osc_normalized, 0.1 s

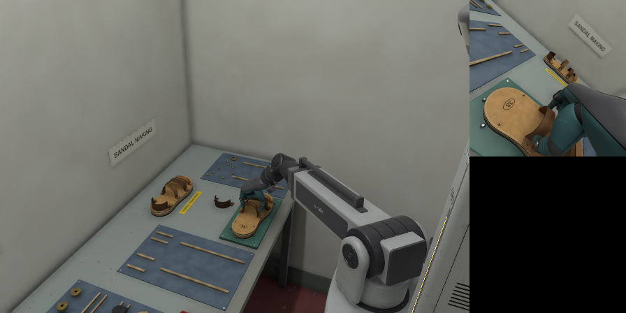R 503 -340 872, 0 1 -100, 100 1 0, 28, tips 15 12 122, 15 80 123, 7 32 70, -8 28 65, -16 31 56. Base. Camera 104 716 1758, 35 -79 -51, -92 -40 0

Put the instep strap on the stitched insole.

[-0.002, 0.009, -0.009, 0.000, 0.000, 0.000, 0.72, 0.000, 0.000, 0.000, 0.000, 0.000, 0.000, 0.000, 0.000, 0.000, 0.000, 0.000, 0.000, 0.000, 0.000, 0.000, 0.000, 0.000, 0.000]
